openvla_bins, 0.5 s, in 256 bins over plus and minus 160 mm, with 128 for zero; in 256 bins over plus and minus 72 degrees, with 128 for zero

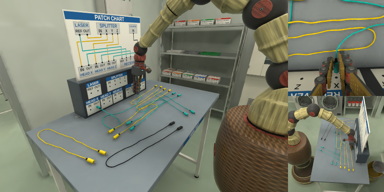R -46 -37 991, -9 88 47, -61 33 -72, 11. Base. Camera 418, -2 -92 -40

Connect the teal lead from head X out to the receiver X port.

121 124 132 129 128 129 0 128 128 128
